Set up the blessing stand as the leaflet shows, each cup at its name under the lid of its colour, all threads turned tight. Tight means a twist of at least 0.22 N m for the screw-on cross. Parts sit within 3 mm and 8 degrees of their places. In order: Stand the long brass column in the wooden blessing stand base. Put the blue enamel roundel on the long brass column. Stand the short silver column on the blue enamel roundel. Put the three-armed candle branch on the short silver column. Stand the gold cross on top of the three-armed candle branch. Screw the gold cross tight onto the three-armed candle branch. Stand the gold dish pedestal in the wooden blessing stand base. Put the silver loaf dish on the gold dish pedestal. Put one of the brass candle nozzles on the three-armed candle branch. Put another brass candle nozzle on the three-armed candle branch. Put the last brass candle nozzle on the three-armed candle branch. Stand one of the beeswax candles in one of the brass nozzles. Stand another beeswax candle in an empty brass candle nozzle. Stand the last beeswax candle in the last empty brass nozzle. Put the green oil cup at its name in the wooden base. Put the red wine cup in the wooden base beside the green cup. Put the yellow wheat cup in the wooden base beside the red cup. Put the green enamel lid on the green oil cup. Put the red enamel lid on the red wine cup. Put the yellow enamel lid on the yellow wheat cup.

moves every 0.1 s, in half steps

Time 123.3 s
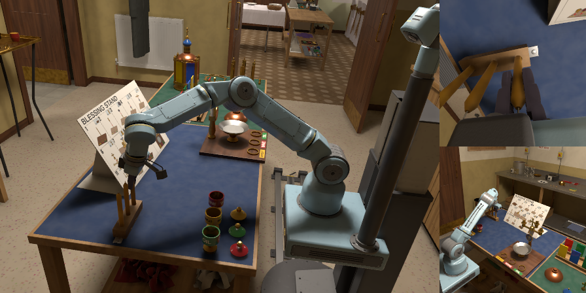C529 R436660463479598504516500599012e517594501

R502450502
R503436508
R508426527500502498500
R518422555500504498500
R527422580500504500500
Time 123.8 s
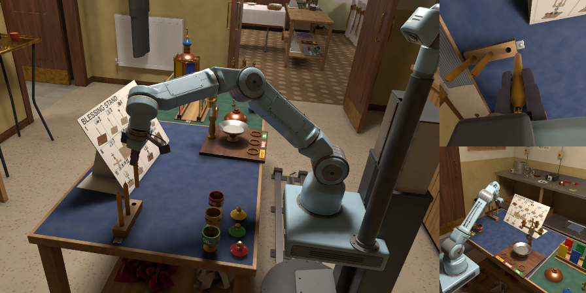C529 R439641471480598504517500598012e522587502

R534428592500506500500e548452555
R534436596500506500500
R534442598500506500500
R537442601500506498500
R537446603500508498500
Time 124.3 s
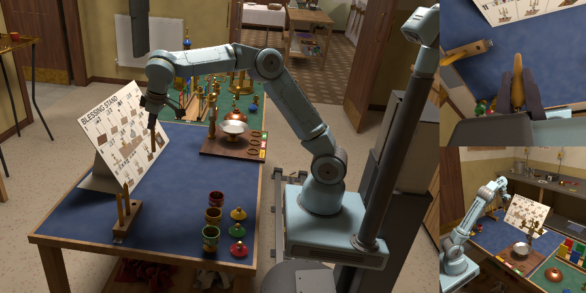C529 R449624498480598505523500597012e537575516

R537450605500508500500
R535452603500508500500
R537452607500508500500e542482537
R537456607500508500500e540488537
R539458609500508498500e536490532
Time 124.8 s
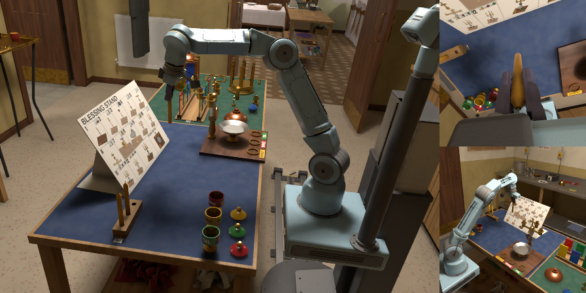C529 R459611528480598506531500595012e550569526

R537458605500508498500e530492528
R537460609502508500500
R537464609502506500500
R539464611500506500500
R539466611500508500500
